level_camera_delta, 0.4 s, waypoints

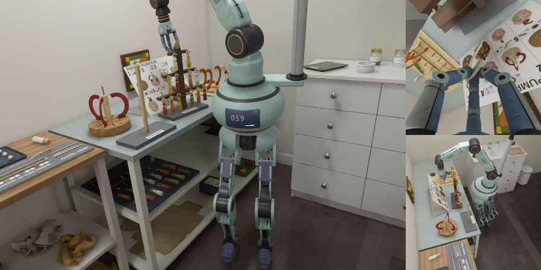R -181 213 1648, 13 99 8, -95 10 29, 1, tips 0 -11 147, 6 4 146, -5 5 147. Base. Camera 1283, -3 40 92, 100 7 0

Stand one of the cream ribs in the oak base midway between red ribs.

R392486401502483502511t500517490i481487485m521486483 B500500500
